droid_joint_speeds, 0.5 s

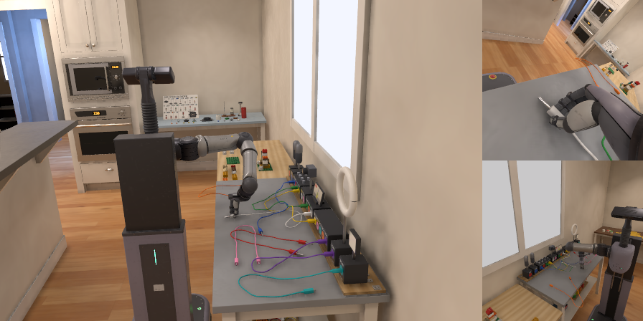R joints 95 64 -66 119 80 -95 163, -14 -352 817, -6 18 -98, 94 33 0, 11, tips 13 27 105, 18 51 106, 3 50 106, -11 46 102. Torso joints 752. Base. Camera -1661 -332 1582, 96 -4 -29, -5 -100 -4

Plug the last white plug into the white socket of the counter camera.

[-0.05, -0.33, -0.23, -0.08, -0.25, -0.18, -0.19, 1.00, 0.005, 0.042, -0.024, -0.002, -0.025, -0.011, 0.001, -0.015, -0.006, 0.002, -0.008, -0.003, 0.000, 0.000, 0.000, 0.000]
